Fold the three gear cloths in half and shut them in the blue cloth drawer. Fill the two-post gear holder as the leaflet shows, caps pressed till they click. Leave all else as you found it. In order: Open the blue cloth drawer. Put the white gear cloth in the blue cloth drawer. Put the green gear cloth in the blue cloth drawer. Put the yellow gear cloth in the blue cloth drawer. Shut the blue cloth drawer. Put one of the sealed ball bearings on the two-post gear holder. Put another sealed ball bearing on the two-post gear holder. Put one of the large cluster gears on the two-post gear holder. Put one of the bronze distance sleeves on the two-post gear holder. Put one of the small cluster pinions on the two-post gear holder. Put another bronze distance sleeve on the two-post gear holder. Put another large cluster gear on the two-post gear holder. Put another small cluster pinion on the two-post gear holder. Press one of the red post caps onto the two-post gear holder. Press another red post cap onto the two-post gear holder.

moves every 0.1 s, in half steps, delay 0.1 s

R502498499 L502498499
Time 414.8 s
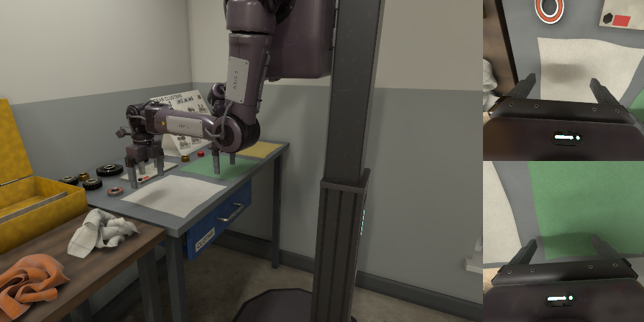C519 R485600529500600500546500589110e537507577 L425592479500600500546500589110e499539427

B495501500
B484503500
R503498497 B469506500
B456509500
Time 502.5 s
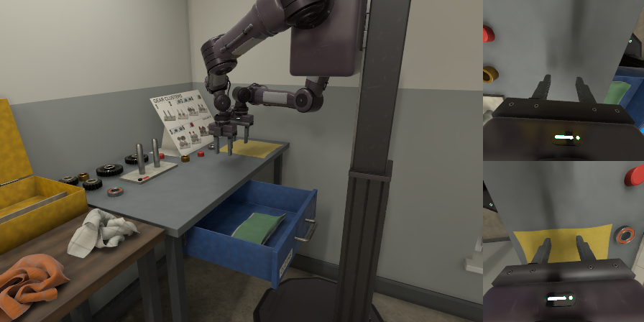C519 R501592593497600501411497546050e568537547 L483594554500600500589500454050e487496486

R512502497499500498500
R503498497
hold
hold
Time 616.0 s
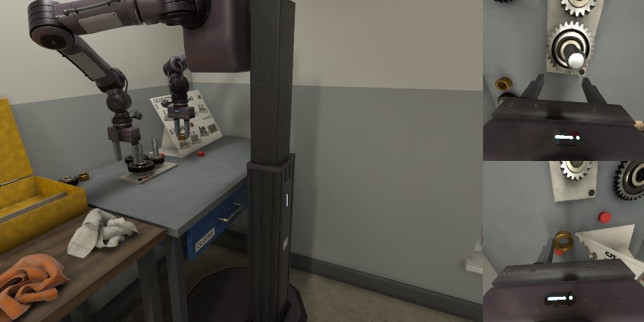C519 R437577571500600500411500546037e480482624 L395587514501600502591500459072e387477452

R483464481e466466491 L449494487508474499495
R475468474e456464484 L450492489508474499500
R471472469e454468479 L451492487508474499497
R469476468e457478477 L449494494508474499500
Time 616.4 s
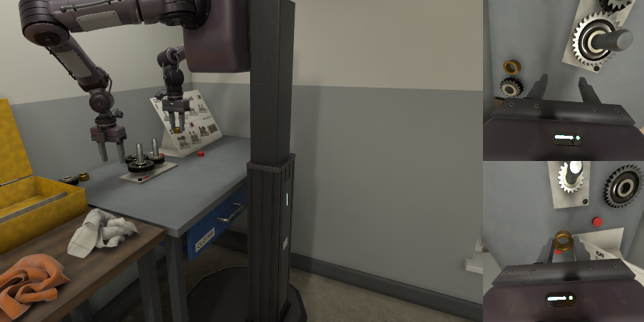C519 R433570566500600500411500546037e474475622 L384585511501600507597500478059e388476444

R470480467e458480473 L448498501508474499500
R470488465e459486472 L448500511509474500500
R470496465e463498470 L447502519509474500496
R473500462e464504468 L448502520509474500500
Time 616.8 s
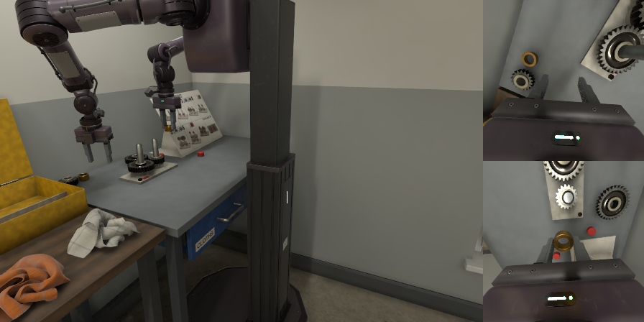C519 R425566559500600500411500546037e464470616 L372586512500599514600501497055e389476441

R472502460e466506467 L448502520510474502500
R472502460e467510464 L448502520510474502500
R473502462e470506465 L449502518510476502500
R478502468e472502466 L456502515509478500500
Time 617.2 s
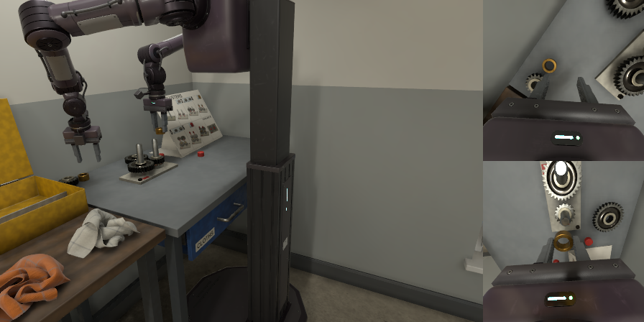C519 R419567550500600500411500546037e456472608 L359587516496598521598501517055e389478443

R482502473 L465502515507482501497
R488500481 L474500511505488502500
R493500488 L484498509503492501500
L493498505
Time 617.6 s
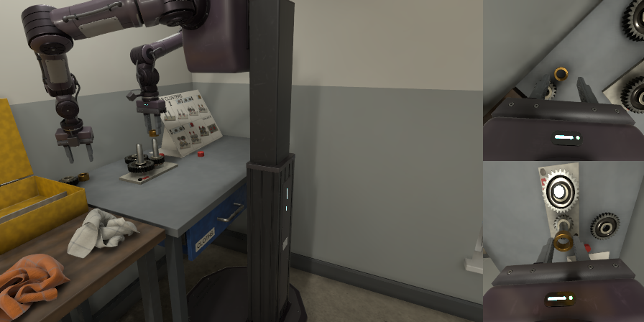C519 R414568545500600500411500546037e452472602 L351587519493597525596500529055e389480446

hold
R503498501
hold
hold
R503498501
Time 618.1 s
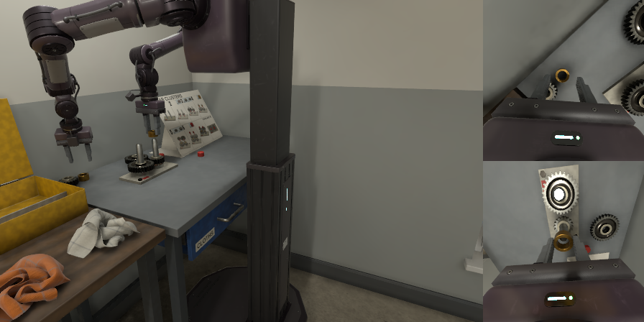C519 R414568544500600500411500546037e451473601 L351587519493597525595500530052e389481446

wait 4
R503498503 L505498502
R504498505
hold
hold
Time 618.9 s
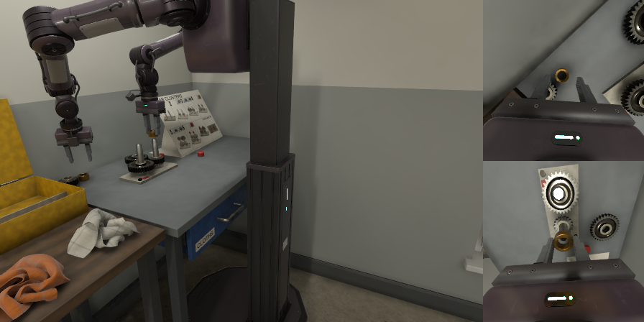C519 R414568544500600500411500546037e451473602 L351587519492597525595500530052e389481446

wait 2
R504500500 L503496501
R504504500
R504506500498500501500
R503506501
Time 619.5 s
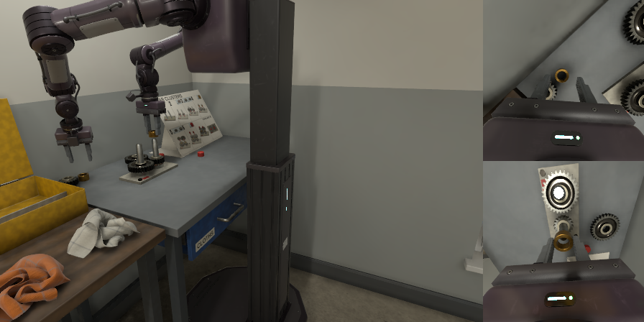C519 R414569545500600500411500546037e451473602 L351587519492597525595500530052e389481447

R503506501
R503508501
R503508501
R503508501
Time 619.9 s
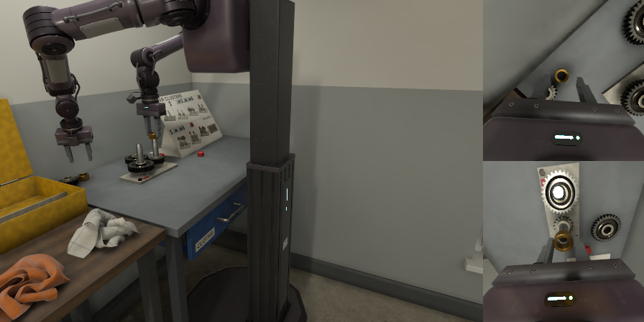C519 R414571545500600500411500546037e452474602 L351587519492597525595500530052e389481447

R502508499
R504508500
R502508499
R502508499
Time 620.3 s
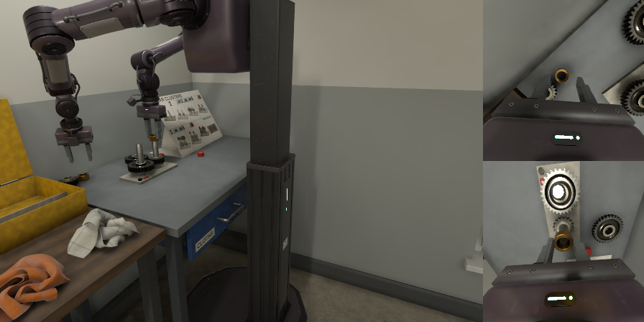C519 R414573545500600500411500546037e452475601 L351587519492597525595500530052e389481447

R502506499
R502504499
R502502499
hold
